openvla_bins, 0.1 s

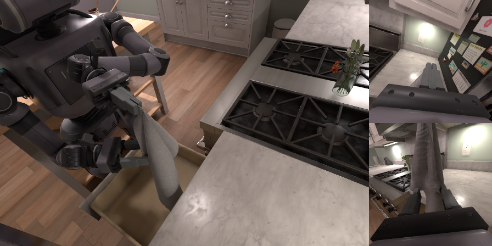R -113 85 585, 100 -7 -2, 3 67 -74, 50. L -110 -37 453, 77 50 -40, -63 53 -56, 2. Camera 1537, -13 -66 -74

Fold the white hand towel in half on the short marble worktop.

128 128 128 128 128 128 136 128 128 128 128 128 128 1
